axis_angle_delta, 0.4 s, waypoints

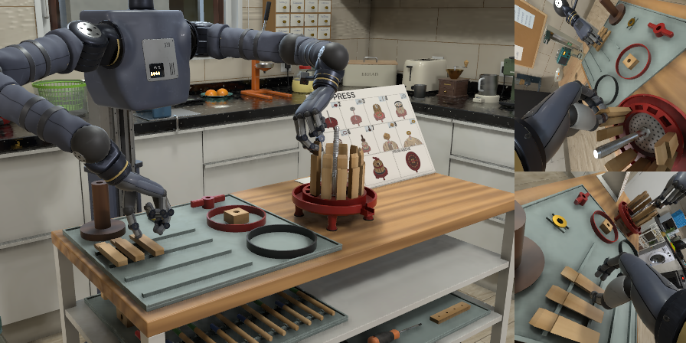R 469 -400 54, 13 -4 -99, 30 95 0, 30, tips 15 25 124, 24 69 125, 6 69 125, -10 41 66, -21 39 59. L 652 -29 188, 31 -1 -95, 29 95 9, 3, tips 15 -39 124, 21 -57 122, 4 -57 120, -10 -40 66, -21 -39 59. Base. Camera 1328 -1183 499, -57 78 -27, 81 59 0

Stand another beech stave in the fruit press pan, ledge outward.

right position: 0.2 0.1 -1.0; rotation: -0.05 -0.99 -0.16 0.1; gripper: 3.1; thumb: 0.0 0.0 0.0; index: 0.0 -0.1 0.0; middle: 0.0 0.0 0.0; ring: 0.0 0.0 -0.1; little: 0.0 0.0 0.0
left position: 0.0 0.0 -1.0; rotation: 0.73 0.28 0.62 0.1; gripper: 0.0; thumb: 0.0 -1.3 -0.4; index: 0.0 0.5 -0.2; middle: 0.1 0.4 -0.2; ring: 0.0 0.0 0.1; little: -0.1 0.0 0.0
base: 0.1 0.0 0.0
